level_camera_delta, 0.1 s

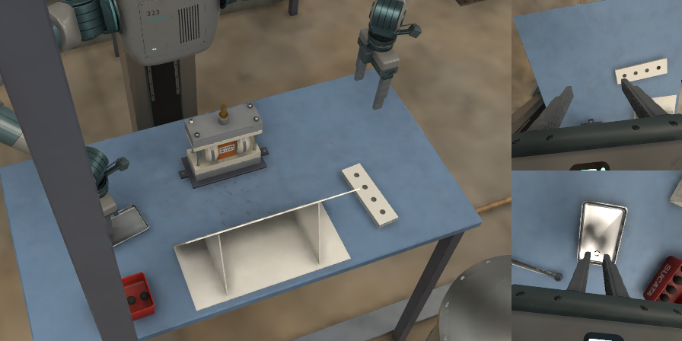R -335 1492 908, -1 100 0, 56 0 -83, 25. L 343 1301 1224, 0 100 0, 36 0 -93, 98. Base. Camera 2420, 3 81 59, 100 -3 0

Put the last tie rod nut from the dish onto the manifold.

R500527500500500500500 L500500500 B500500500
